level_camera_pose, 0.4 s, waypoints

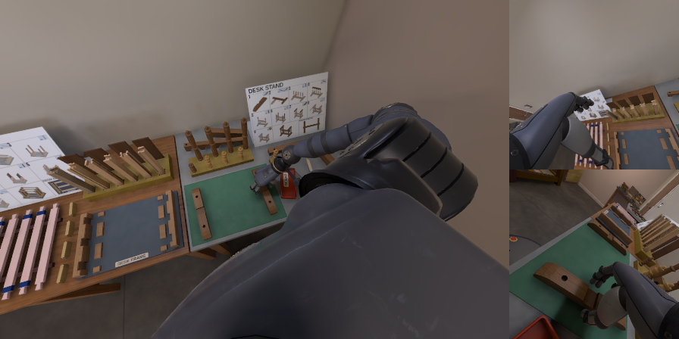R 42 767 320, -1 100 -1, -94 -1 -35, 50, tips 15 13 124, 24 78 125, 7 79 125, -10 40 66, -21 39 59. L -499 184 181, 0 100 0, 65 0 -76, 96, tips 15 12 123, 21 -106 124, 4 -106 125, -13 -107 122, -28 -104 102. Base. Head -41 62. Camera 800, 0 88 48, 100 0 0
R511692330499600499406499465050t500500500i500500500m500500500r500500500l500500500 L375546295500600500565500424096t500500500i500500500m500500500r500500500l500500500 B500500500 E500500

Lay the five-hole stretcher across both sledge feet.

R512678333501600498402500483042t500506500i500496500m500496499r500500499 E501500
